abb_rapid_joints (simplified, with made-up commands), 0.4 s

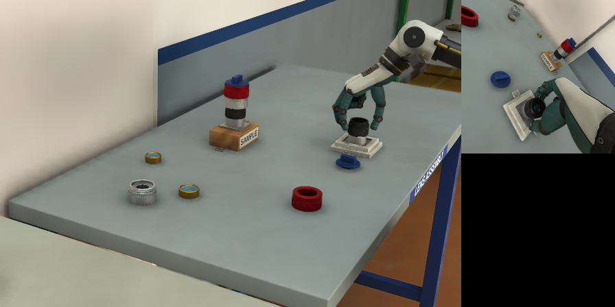R joints 12 45 98 59 -72 -22, 483 -412 60, 0 -1 -100, 89 45 -1, 50, tips 15 14 124, 24 79 125, 6 79 126, -10 41 66, -22 39 59. Torso joints 386. Base. Camera 88 1104 575, 39 -84 -36, -90 -44 4
MoveAbsJ [12.4,44.7,97.6,58.7,-72.3,-21.5], v10, fine, tool0;
g_MoveTo 50.0;
Set_thumb [14.7,14.2,124.3];
Set_index [23.9,79.2,125.5];
Set_middle [6.4,79.4,125.6];
Set_ring [-10.0,40.5,65.9];
Set_little [-21.7,39.3,59.4];
Set_torso [385.9];
Set_base [0.0,0.0,0.0];

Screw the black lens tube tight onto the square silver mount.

MoveAbsJ [31.1,39.3,74.9,71.5,-97.7,-70.0], v300, fine, tool0;
g_MoveTo 49.9;
Set_thumb [14.6,14.0,124.3];
Set_index [23.9,79.8,125.5];
Set_middle [6.4,79.2,125.6];
Set_ring [-10.0,40.5,66.0];
Set_little [-21.5,39.3,59.5];
Set_base [0.0,-0.1,0.0];
